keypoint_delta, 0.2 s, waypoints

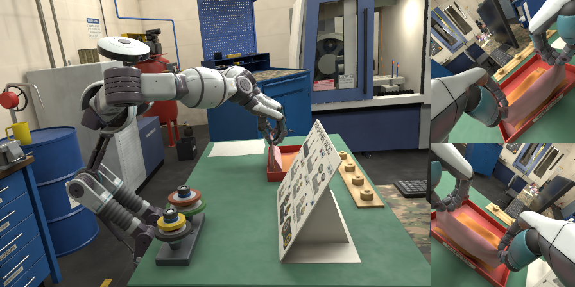R 184 401 1349, 0 100 1, 100 0 -1, 0, tips 22 51 150, 30 69 153, 6 68 152. L 212 402 1535, 0 100 0, -94 0 35, 0, tips 22 -52 150, 30 -71 153, 6 -70 152. Base. Camera 546, -3 28 96, 99 11 0

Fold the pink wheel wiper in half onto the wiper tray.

R500500501500500498500500498t501507497i499494498m500500500 L501500500500500500500500501t501493498i500507498m500501499 B500500500
